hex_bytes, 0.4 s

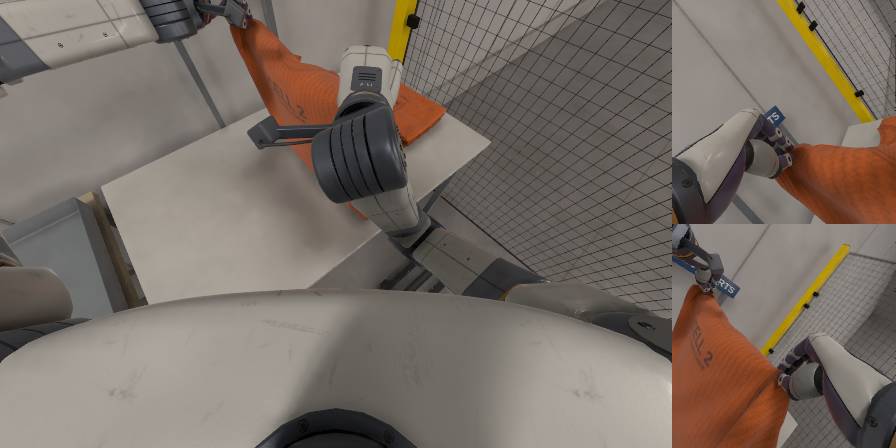R 32 236 350, 8 76 64, 9 -65 76, 0, tips 15 45 121, 18 59 126, 3 58 126, -12 51 122, -28 53 109. L -203 237 639, 14 77 63, -16 64 -75, 0, tips 15 -36 124, 22 -51 126, 2 -50 126, -12 -48 122, -28 -49 109. Base. Head 0 63. Camera 1513, 0 89 45, 100 0 0

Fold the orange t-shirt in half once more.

800800800800800800FFF800800800800800800800800800800800800800800800800800800800800800FFF8008008008008008008008008008008008008008008007FD8037FF800800
